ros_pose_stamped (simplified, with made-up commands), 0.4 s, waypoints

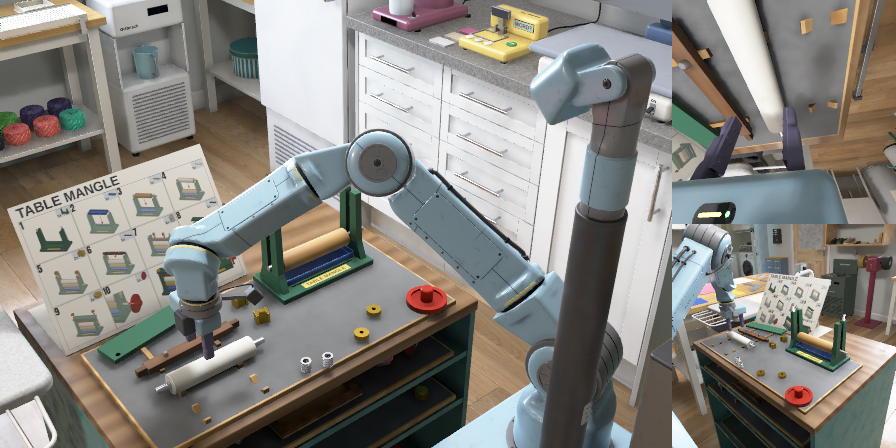R 522 365 89, -1 -1 -100, -100 0 1, 51. Base. Camera -482 853 1005, 68 -52 -52, -61 -79 -2
pose: {position: {x: 0.5217, y: 0.3654, z: 0.0889}, orientation: {x: 0.706, y: -0.708, z: 0.000, w: 0.004}}
gripper: {position: 0.0506}
base: {forward: 0.0000, left: 0.0000, turn_left: 0.000}

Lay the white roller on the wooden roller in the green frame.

pose: {position: {x: 0.5223, y: 0.3756, z: 0.0844}, orientation: {x: 0.706, y: -0.708, z: -0.001, w: 0.002}}
